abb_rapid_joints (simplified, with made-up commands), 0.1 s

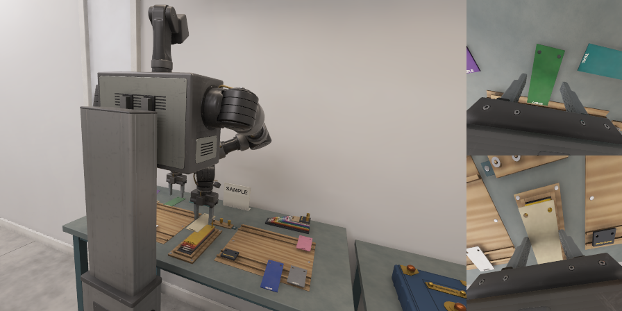R joints 75 -5 -122 119 -69 -28 29, 271 -43 944, 0 0 -100, 7 -100 0, 57. L joints 78 30 -124 78 -49 -2 -37, 529 305 895, 0 0 -100, 5 -100 0, 68. Torso joints 935. Base. Camera -576 -549 1437, 89 41 -21, 43 -90 7
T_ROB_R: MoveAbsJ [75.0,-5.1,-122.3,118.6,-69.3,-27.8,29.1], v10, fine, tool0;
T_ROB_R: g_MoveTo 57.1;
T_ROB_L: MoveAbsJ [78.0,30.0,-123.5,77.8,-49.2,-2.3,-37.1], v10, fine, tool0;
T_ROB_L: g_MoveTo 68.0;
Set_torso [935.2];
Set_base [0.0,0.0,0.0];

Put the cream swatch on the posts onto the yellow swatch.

T_ROB_R: MoveAbsJ [74.7,-4.9,-122.4,118.1,-69.1,-28.0,28.2], v20, fine, tool0;
T_ROB_R: g_MoveTo 47.0;
T_ROB_L: MoveAbsJ [77.9,30.0,-123.5,77.8,-49.2,-2.4,-37.0], v10, fine, tool0;
